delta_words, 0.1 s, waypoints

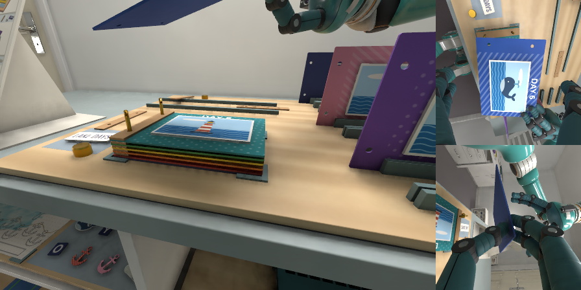R 57 -83 256, -89 0 -46, 0 -100 1, 0, tips 0 -7 145, 12 7 146, -12 6 146. L -66 -116 240, 19 98 9, 37 -15 92, 126, tips 0 82 141, 12 -80 143, -12 -81 143. Base. Head 13 25. Camera 898, 0 42 91, 100 0 0

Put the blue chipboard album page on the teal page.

R right 1 away 1 tipaway 0t500524486i500476486m500483491 L right 3 down 5 away 1 ccw 4t500500501i500500500m500500500 B500500500 E501499
